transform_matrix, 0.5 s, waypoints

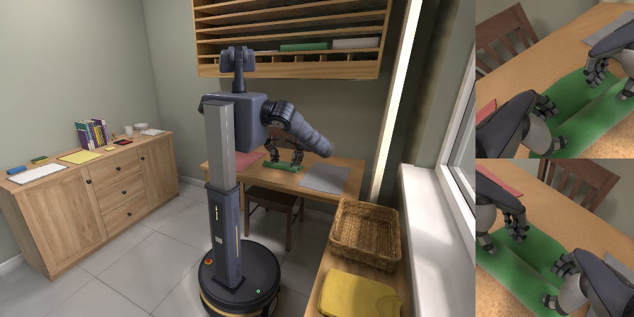R 545 -87 78, -26 18 -95, 94 28 -21, 41, tips 15 19 125, 21 75 126, 4 74 125, -12 74 121, -28 76 110. L 537 44 78, -22 -23 -95, -98 7 21, 41, tips 15 -19 125, 21 -74 125, 4 -74 125, -13 -74 121, -28 -74 110. Base. Camera -924 -710 788, 74 55 -39, 59 -81 -3
right matrix: -0.227 0.938 -0.262 0.545 0.944 0.278 0.176 -0.087 0.238 -0.207 -0.949 0.078; gripper: 0.041; thumb: 0.015 0.019 0.125; index: 0.021 0.075 0.126; middle: 0.004 0.074 0.125; ring: -0.012 0.074 0.121; little: -0.028 0.076 0.110
left matrix: -0.019 -0.976 -0.218 0.537 -0.971 0.070 -0.230 0.044 0.240 0.207 -0.948 0.078; gripper: 0.041; thumb: 0.015 -0.019 0.125; index: 0.021 -0.074 0.125; middle: 0.004 -0.074 0.125; ring: -0.013 -0.074 0.121; little: -0.028 -0.074 0.110
base: 0.000 0.000 0.000

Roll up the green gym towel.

right matrix: -0.260 0.958 -0.122 0.541 0.941 0.280 0.191 -0.086 0.217 -0.065 -0.974 0.092; gripper: 0.040; index: 0.021 0.074 0.126; middle: 0.004 0.075 0.126; ring: -0.012 0.075 0.121; little: -0.027 0.076 0.110
left matrix: -0.046 -0.996 -0.071 0.532 -0.974 0.061 -0.217 0.043 0.221 0.059 -0.974 0.092; gripper: 0.040; thumb: 0.015 -0.020 0.125; index: 0.020 -0.074 0.125; middle: 0.004 -0.074 0.126; ring: -0.012 -0.075 0.121; little: -0.027 -0.077 0.109
